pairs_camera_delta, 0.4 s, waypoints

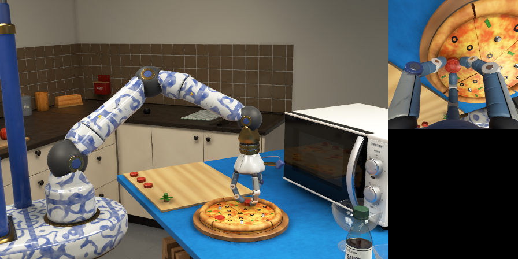R 169 212 1441, 3 97 23, -69 19 -70, 29, tips 0 -23 147, 19 11 147, -20 11 147. Base. Camera 579, -2 -97 -22

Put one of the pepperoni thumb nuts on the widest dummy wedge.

position x=-1 y=+2 z=+1 rotation rx=-1.2 ry=-39.3 rz=-9.3 grip=+10 thumb thumb_x=+0 thumb_y=-5 thumb_z=+0 index index_x=+5 index_y=+3 index_z=+0 middle middle_x=-3 middle_y=+2 middle_z=+0 | base forward=+0 left=+0 turn_left=+0.0
